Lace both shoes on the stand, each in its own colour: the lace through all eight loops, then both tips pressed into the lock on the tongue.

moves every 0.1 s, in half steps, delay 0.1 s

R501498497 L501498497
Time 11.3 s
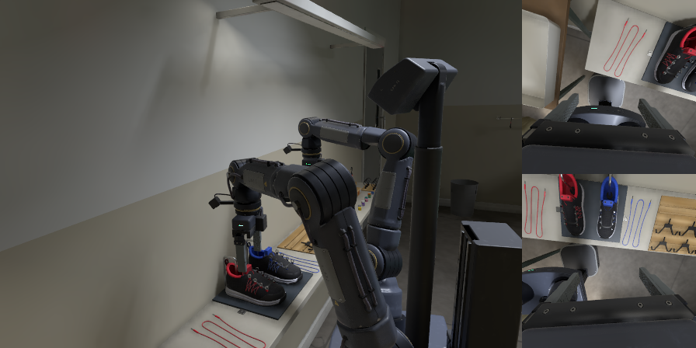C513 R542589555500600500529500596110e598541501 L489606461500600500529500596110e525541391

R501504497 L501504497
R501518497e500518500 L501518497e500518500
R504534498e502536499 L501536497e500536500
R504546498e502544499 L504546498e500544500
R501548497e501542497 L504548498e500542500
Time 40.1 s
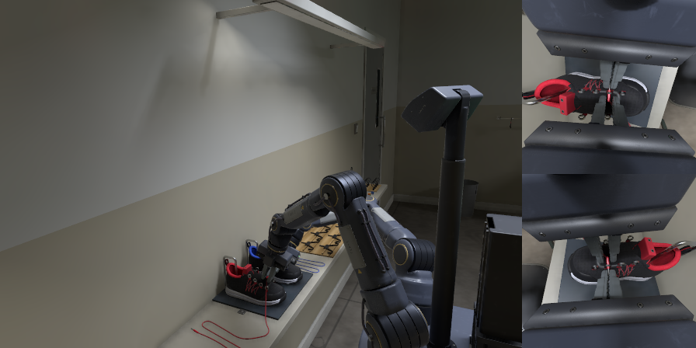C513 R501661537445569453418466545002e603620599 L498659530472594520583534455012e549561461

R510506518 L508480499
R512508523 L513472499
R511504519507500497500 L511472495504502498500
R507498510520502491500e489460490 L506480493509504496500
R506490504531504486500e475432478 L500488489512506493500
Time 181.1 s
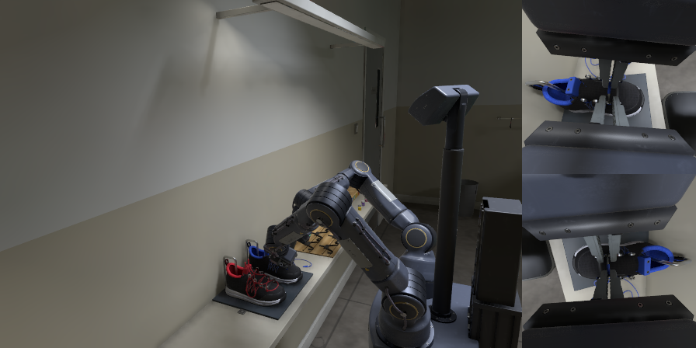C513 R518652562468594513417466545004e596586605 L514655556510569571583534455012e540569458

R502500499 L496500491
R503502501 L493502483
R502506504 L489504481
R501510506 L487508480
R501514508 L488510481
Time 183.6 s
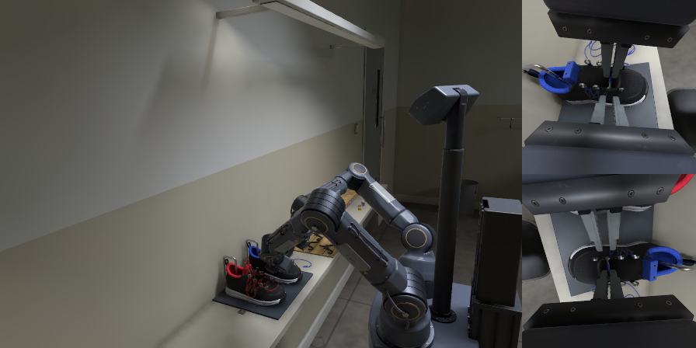C513 R516658563468594513417466545004e594588605 L510660553510569571583534455012e536572457

R494504487 L505500507
L503498503
R501500497
hold
L502498499500500500488
hold
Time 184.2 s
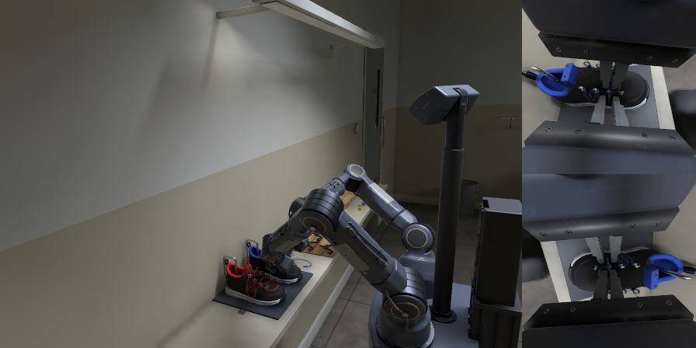C513 R515659560468594513417466545004e591589604 L510661554510569571583534455012e536573458

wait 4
R502498499500500500510
R502498499500500500508
hold
hold
hold
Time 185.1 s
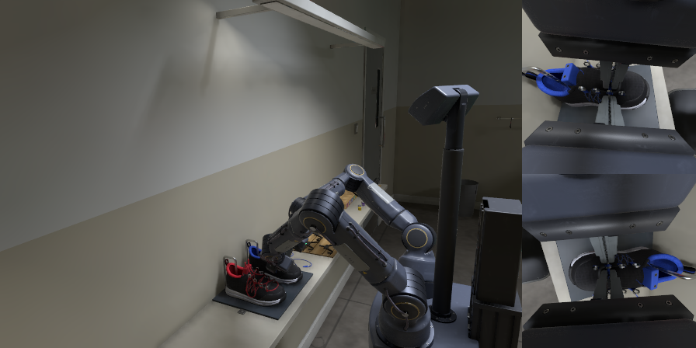C513 R515659560468594513417466545004e591589603 L510661554510569571583534455002e536573458

hold
R504496498 L498500496
R506488498 L495504489
R507480495 L490506482
R507472491 L486508478501500502500
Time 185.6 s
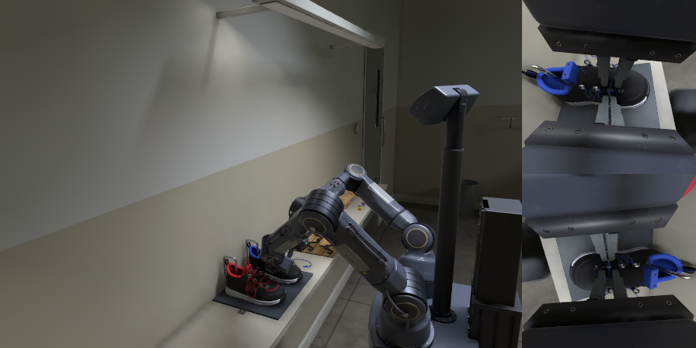C513 R515658560468594513417466545012e592588603 L510662553510570571583534455002e535573458

R508472492497498503500 L487504480493498505500
R507480497492496506500e518502516 L494496485481496511500
R509486507488496507500e523508527 L499488492472494516500
R509488511486496508500 L499486494471494519500
R510490513485494506500 L500484491471494519500
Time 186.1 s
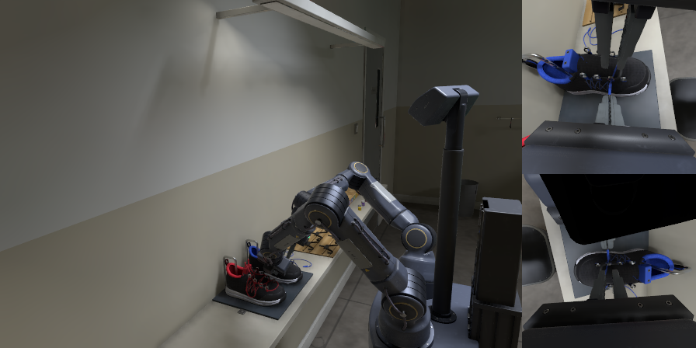C513 R516652559465593507417466545012e596587606 L507662549503578563581534453002e541569461

R511492515485494506500 L498484490471494519500
R510490518486494508500 L498480490471494519500
R510490522488494507500 L500478489470494517500
R510490524486494508500 L500474489470494517500
R513492525486494508500 L500472489470494517500
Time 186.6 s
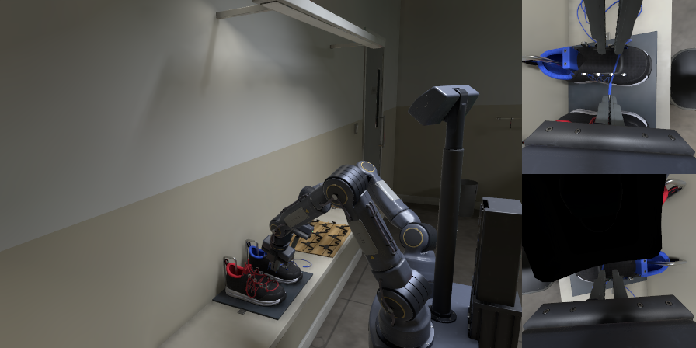C513 R519650564458591493417466545012e606589614 L506657546486591540578535448002e554560471

R514494531484494509500 L496468486476494515500
R516494541479492511500 L493466479485496511500e530490509
R517498549475490513500 L494464481492496506500
R515500550473488514500e558574553 L507464495498496501500
R511504545471488515500e550588550 L520468522500494500500
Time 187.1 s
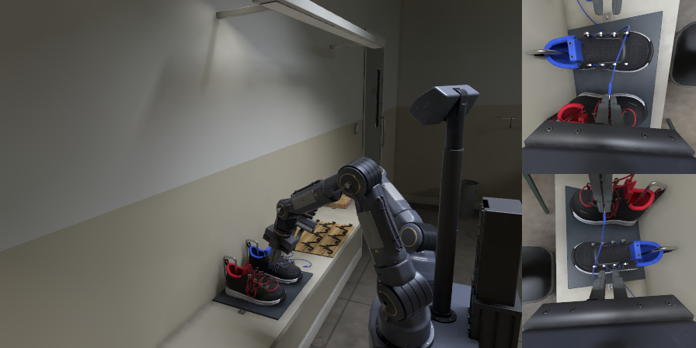C513 R522648574451583474418466545012e620596625 L504649542473594522576534445002e564557476

R506508534473488514500e537590541 L535478555502492499500
R504510520479492511500 L545492579502492499500
R501508508488496507500 L544502586502494499500
R500502500495498504500 L539514585502494499500
L535526585502492499500
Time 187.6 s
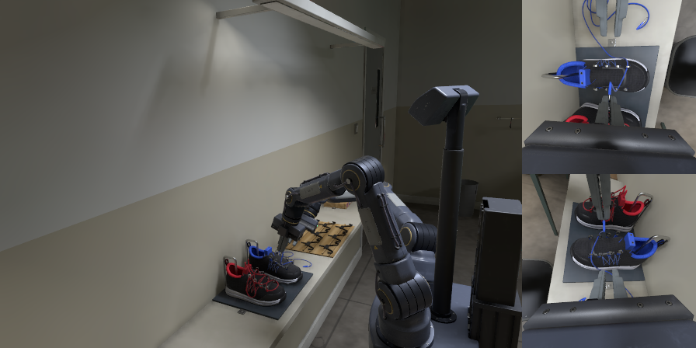C513 R524650582446570454418466545012e630616634 L513644558472594520580534450002e567557485

L525528568502494499500
L514524542503496501500
L505516517
L502506506502498499500
hold
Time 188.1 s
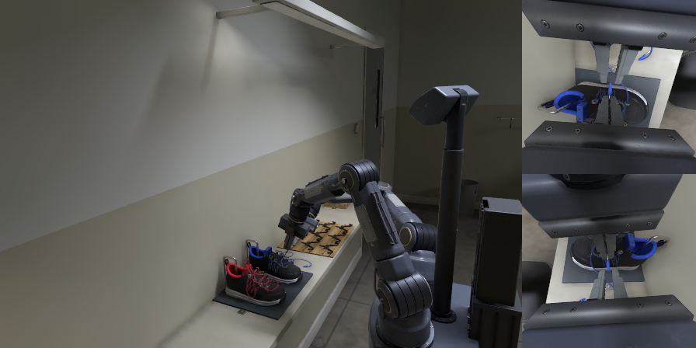C513 R524650582445569453418465545012e630616634 L519651574471594520582535455002e569562499

L500500496500500500500
hold
hold
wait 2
R500500496 L498498496
hold
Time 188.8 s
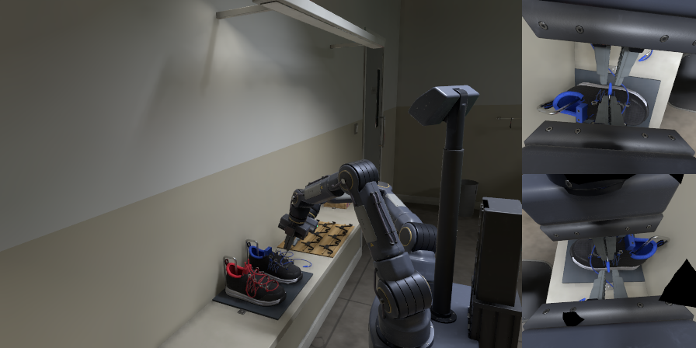C513 R524651582445569453418465545012e630616634 L519651574472594520583534455002e569562499

L500498496
hold
hold
R492506492498498501500
R486514487496498502500
R488514488
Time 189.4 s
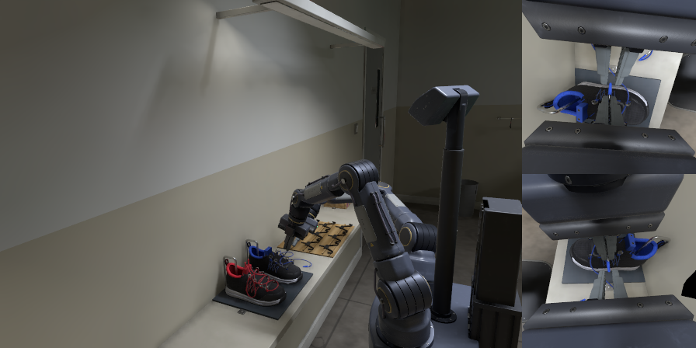C513 R523651582445569452418465545012e629617634 L519651573472594520583534455002e569562499

R494508492
L501498497
R501500497
R501500497500500500488
hold
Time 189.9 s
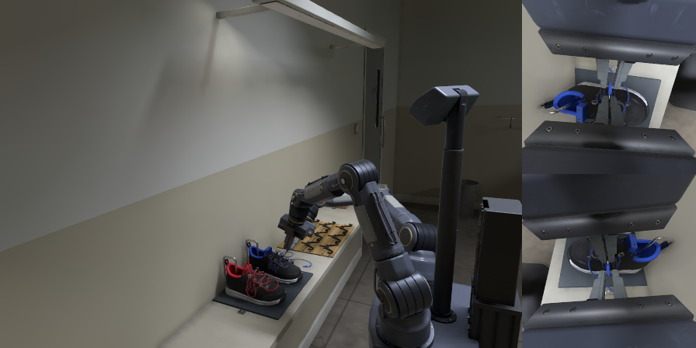C513 R521654580445568451417466545012e627619635 L519651573472594520583534455002e569562499

hold
hold
hold
hold
L501498497500500500510
hold
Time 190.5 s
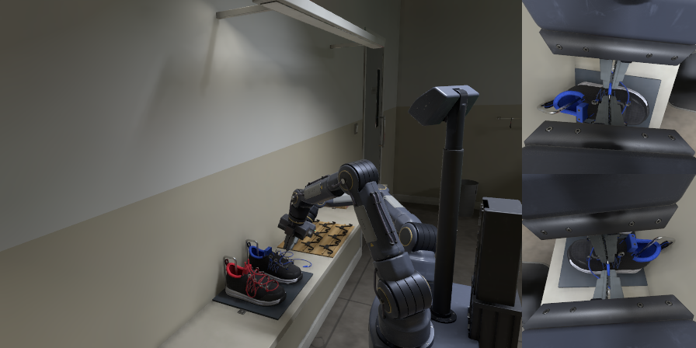C513 R521654580445568451417466545004e627619635 L519651573472594520583534455002e569562499

hold
hold
L500498496
L498494490
R499502498 L494492481
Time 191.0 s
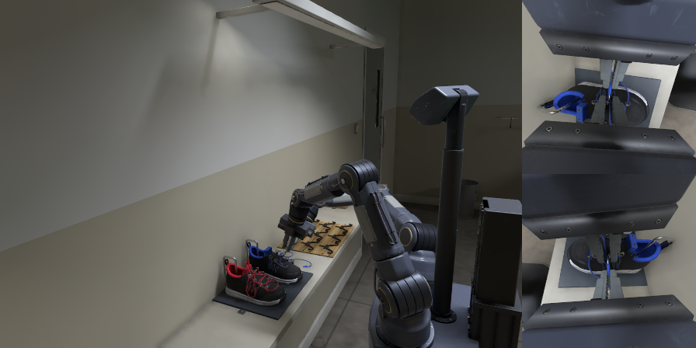C513 R521654580445568451417466545004e627619635 L519651573472594520583534455012e569562499

R495508498 L490492476
R490514498502500499500 L486494473
R488518497 L484498474
R486520497502500499500 L484500479
R488516498 L488500483
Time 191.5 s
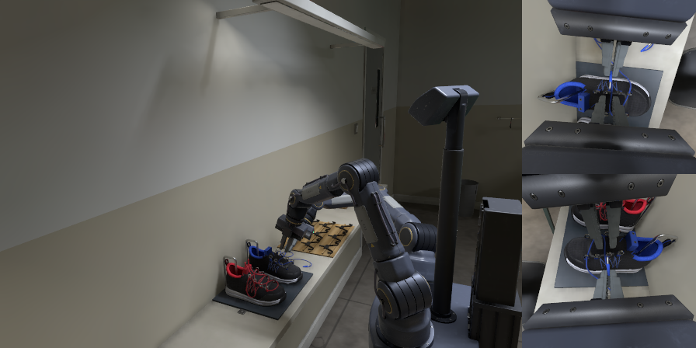C513 R519657580446569452417466545004e625620634 L515650568472594520583534455012e567561495

R493508499 L493502490
R498502496 L498500494
R501500497
hold
hold
R499500494 L499504498
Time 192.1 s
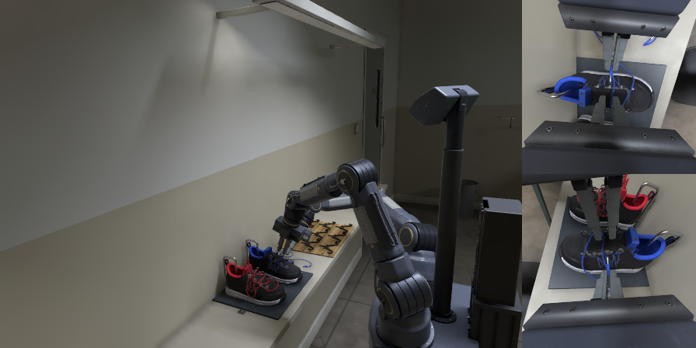C513 R518660580446569452417466544004e623621634 L513650566472594520583534455012e566561493

R496502491 L497510499
R494500487 L496514502
R495496485 L496516502
R496492480 L497514503
R496492480 L499512503
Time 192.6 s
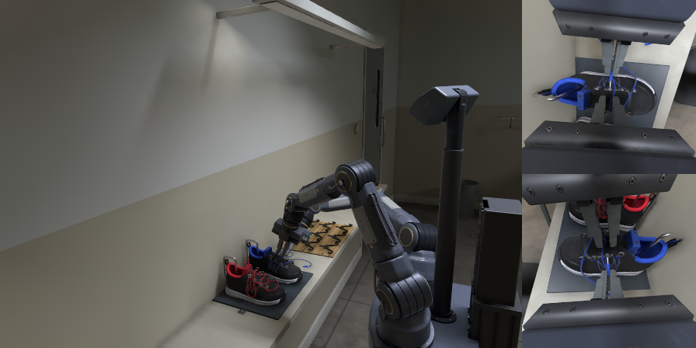C513 R516660578446569452417466544004e622620634 L513653567472594520583534455012e565562495

R495492483 L502508504
R495494485 L501504502
R498496490
hold
hold
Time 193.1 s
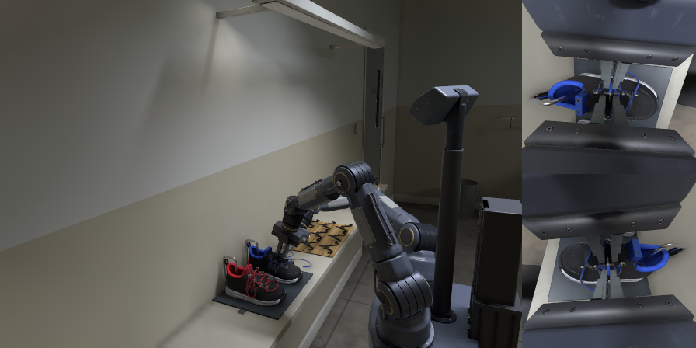C513 R515658575446569452417466545004e619618633 L512656568472594520583534455012e565563497

L501498497500500500488
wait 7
R501498497500500500510
R501498497500500500508
hold
hold
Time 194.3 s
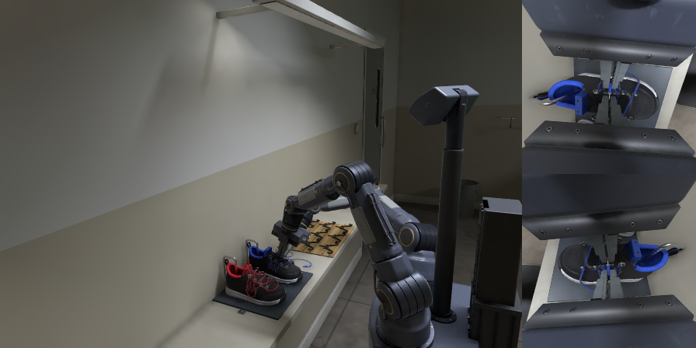C513 R515658575446569452417466545004e619618633 L512655568472594520583534455002e565563497

L502500499
hold
R504496498 L501498493
R507490501e503508503 L497494484
R511482504e511502504 L492490477
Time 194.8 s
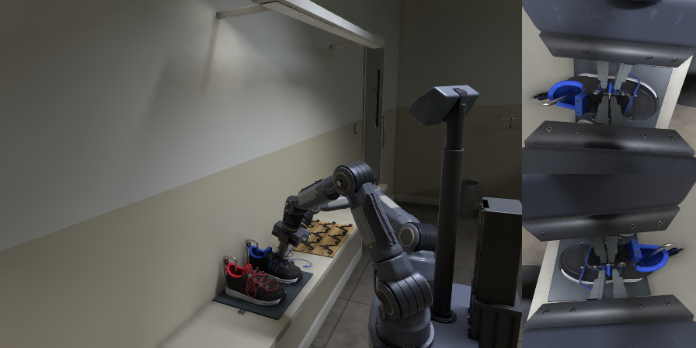C513 R515658575446569452417466545012e620619633 L512655567472594520583534455002e565562496

R514476507 L490488472
R514472503507502497500 L493490473507504497500
R508472492518508490500 L497490484518508490500
R502472484527510486500 L498490490527510486500
R498474479529512485500 L497490493529512485500
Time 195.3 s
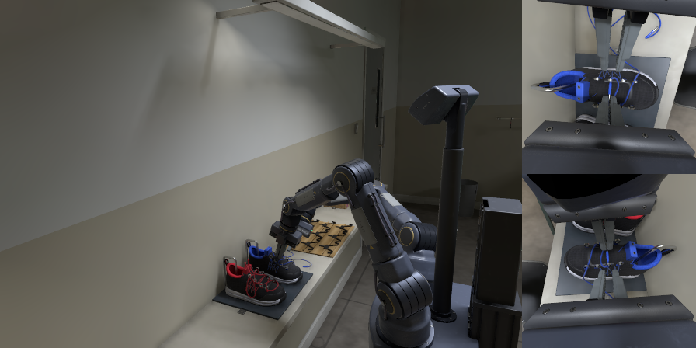C513 R518652576447573458417466545012e621611631 L510653562475593526582534455002e562560489

R493474479529512485500 L496490495530512485500
R490476478529512485500 L495488498528512484500
R487478480530512483500 L492490497528512484500
R484480479530512483500e439462444 L490490498530512485500
R480482480529512485500 L488490497530512485500e455526456
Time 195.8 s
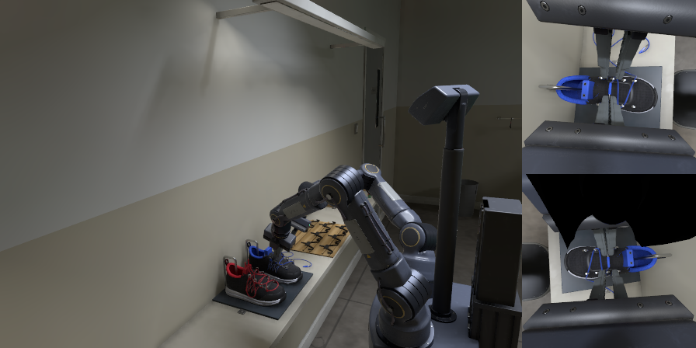C513 R516646571456588485417466545012e610591618 L509651562493586551583534455002e550562474

R480486485529512485500 L487488499529512485500e455530463
R483488490525510487500 L487490501525510487500
R488492492520508491500 L488494498518508490500
R494496496511504495500 L496496500511504495500
R499496498504502498500 L500496500
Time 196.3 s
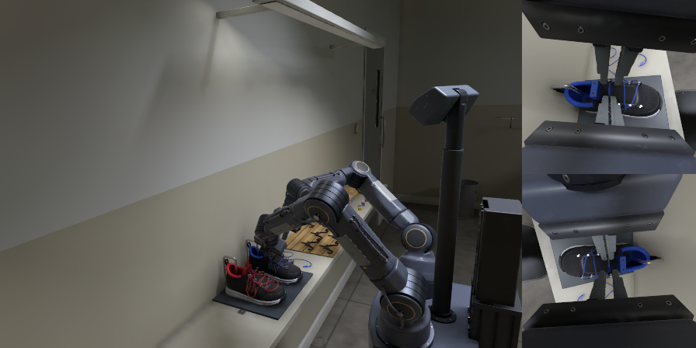C513 R510643567467594511417466545012e595586604 L505649561509571570583534455002e539570464

R503498501
hold
hold
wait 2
R503500501 L503500503
hold
